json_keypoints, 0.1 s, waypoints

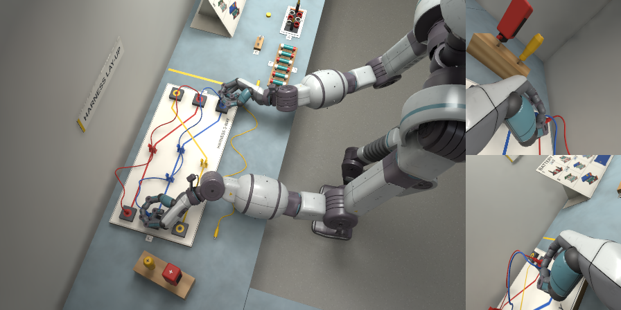R 678 11 71, 74 62 -25, 60 -78 -18, 0, tips 25 47 134, 28 66 137, 9 56 78. L 810 504 86, 97 4 -26, 9 -98 18, 0, tips 21 -48 133, 28 -64 136, 9 -56 78. Base. Camera 453 852 1495, 8 -41 -91, -96 -27 4
{"right": {"points": [589.1, -64.5, 100.9, 672.0, 18.3, 73.0, 684.0, 2.7, 69.5], "thumb": [25.3, 47.3, 134.2], "index": [28.2, 66.0, 137.1], "middle": [8.9, 56.1, 78.2]}, "left": {"points": [693.9, 499.1, 116.4, 810.7, 494.6, 87.4, 808.8, 514.2, 83.8], "thumb": [21.5, -47.9, 133.5], "index": [27.8, -64.5, 136.4], "middle": [9.0, -55.6, 78.3]}, "base": [0.0, 0.0, 0.000]}

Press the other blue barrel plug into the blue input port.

{"right": {"points": [588.2, -66.1, 96.8, 670.9, 16.6, 68.0, 682.9, 1.0, 64.5], "thumb": [26.9, 67.5, 122.7], "index": [31.5, 46.8, 123.5], "middle": [9.0, 56.0, 78.3]}, "left": {"points": [694.1, 498.2, 117.1, 810.8, 493.3, 87.8, 808.8, 513.5, 83.8], "thumb": [25.4, -57.7, 127.8], "index": [29.4, -54.7, 129.8], "middle": [9.0, -55.8, 79.0]}, "base": [-0.2, -0.1, 0.000]}
